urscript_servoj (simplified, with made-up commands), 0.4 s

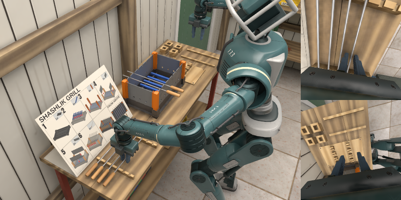R joints 105 89 -89 129 -79 102 -35, 308 -360 218, 0 0 -100, -97 24 0, 38. L joints 87 64 -109 85 90 -68 -83, 472 418 19, 1 1 -100, -97 25 0, 17. Torso joints 357. Base. Camera 161 1125 1041, 20 -72 -67, -96 -28 0
right: servoj([1.8311, 1.5485, -1.5500, 2.2491, -1.3838, 1.7871, -0.6029])
right: rq_move(167)
left: servoj([1.5194, 1.1120, -1.9013, 1.4797, 1.5724, -1.1914, -1.4546])
left: rq_move(216)
set_torso([0.357])
set_base([0.000, 0.000, 0.0000])

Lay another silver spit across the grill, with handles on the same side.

left: rq_move(255)
